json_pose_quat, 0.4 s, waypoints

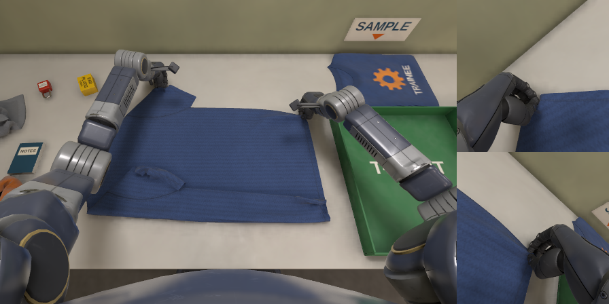R 561 -258 14, 1 0 -100, 100 0 1, 0, tips 17 48 119, 22 61 124, 4 57 123, -12 58 122, -28 60 109. L 698 241 14, 1 0 -100, -100 0 -1, 0, tips 16 -53 116, 21 -57 124, 4 -53 122, -12 -55 122, -28 -57 110. Base. Head 0 62. Camera 96 0 638, 47 0 -88, 0 -100 0
{"right": {"position": [0.561, -0.258, 0.014], "rotation": [0.002, 0.707, 0.707, 0.005], "gripper": 0.000, "thumb": [0.017, 0.048, 0.119], "index": [0.022, 0.061, 0.124], "middle": [0.004, 0.057, 0.123], "ring": [-0.012, 0.058, 0.122], "little": [-0.028, 0.060, 0.109]}, "left": {"position": [0.698, 0.241, 0.014], "rotation": [0.003, -0.709, 0.706, -0.006], "gripper": 0.000, "thumb": [0.016, -0.053, 0.116], "index": [0.021, -0.057, 0.124], "middle": [0.004, -0.053, 0.122], "ring": [-0.012, -0.055, 0.122], "little": [-0.028, -0.057, 0.110]}, "base": [0.000, 0.000, 0.000], "head": [0.000, 1.083]}

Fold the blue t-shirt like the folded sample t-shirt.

{"right": {"position": [0.557, -0.259, 0.008], "rotation": [-0.001, 0.707, 0.707, -0.001], "thumb": [0.021, 0.072, 0.105], "index": [0.020, 0.040, 0.116], "middle": [0.004, 0.050, 0.120], "ring": [-0.012, 0.055, 0.122], "little": [-0.028, 0.058, 0.109]}, "left": {"position": [0.693, 0.241, 0.008], "rotation": [-0.001, -0.709, 0.705, -0.001], "gripper": 0.001, "thumb": [0.020, -0.072, 0.105], "index": [0.019, -0.036, 0.115], "middle": [0.005, -0.046, 0.120], "ring": [-0.012, -0.052, 0.122], "little": [-0.028, -0.054, 0.110]}}
